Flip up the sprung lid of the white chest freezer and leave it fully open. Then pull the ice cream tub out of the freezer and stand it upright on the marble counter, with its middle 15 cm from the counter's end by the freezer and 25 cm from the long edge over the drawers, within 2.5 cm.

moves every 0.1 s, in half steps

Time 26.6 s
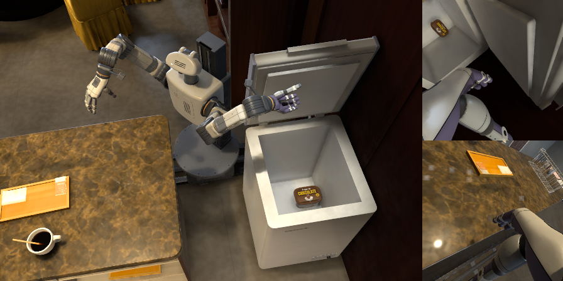C557 R364829514500600500431500427096t515488623i521606624m504606625r487607622l472604602e373827600 L570795495592483537495405469096t515512623i521394624m504394625r487393622l472396602e481844483

L525562469516526524500
L522562468516524524500
L522564468516526526500
L522564468516526526500
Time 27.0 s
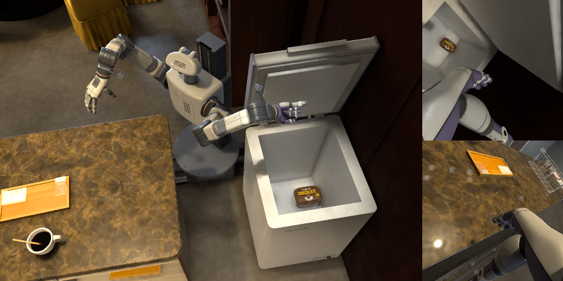C557 R364829514500600500431500427096t515488623i521606624m504606625r487607622l472604602e373827600 L576810486599499515506410457096t515512623i521394624m504394625r487393622l472396602e477846482

L520564469516526524500
L518568469516526524500
L516568468515526522500
L516570468517526521500
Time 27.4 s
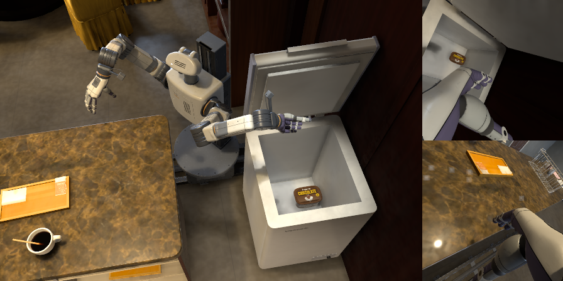C557 R364829514500600500431500427096t515488623i521606624m504606625r487607622l472604602e373827600 L580825479599516497511417445096t515512623i521394624m504394625r487393622l472396602e474847482

L516570468517526523500
L514572469516526524500
L512572470515528522500
L510574470515528522500
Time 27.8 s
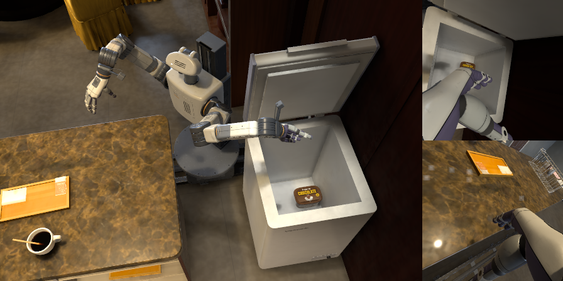C557 R364829514500600500431500427096t515488623i521606624m504606625r487607622l472604602e373827600 L583841472593532481512427433096t515512623i521394624m504394625r487393622l472396602e473847482

L509574469517528521500
L508574469517528521500
L506578470515528522500
L504578471515528522500
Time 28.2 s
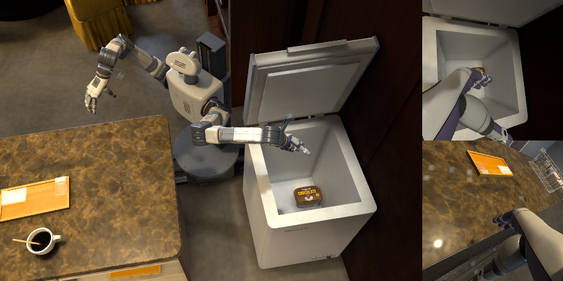C557 R364829514500600500431500427096t515488623i521606624m504606625r487607622l472604602e373827600 L584858465581549468508437423096t515512623i521394624m504394625r487393622l472396602e473847483

L503578469514528520500
L501578470514528520500
L499580470514530520500
L498578473513530518500
